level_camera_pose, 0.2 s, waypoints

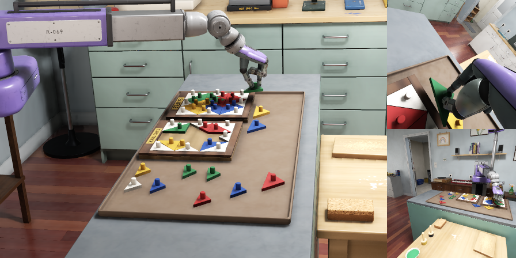R 149 610 1889, 0 100 0, 97 0 23, 0, tips 16 39 122, 16 62 122, 7 33 76, -8 29 68, -17 31 59. Base. Camera 688, -2 37 93, 100 6 0
R537652722500600500597500523000t500500500i500500500m500500500r500500500l500500500 B500500500

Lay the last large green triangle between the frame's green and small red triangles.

R527652711499600500598501482000t501508497i501494499m500500497r500500497l500500501
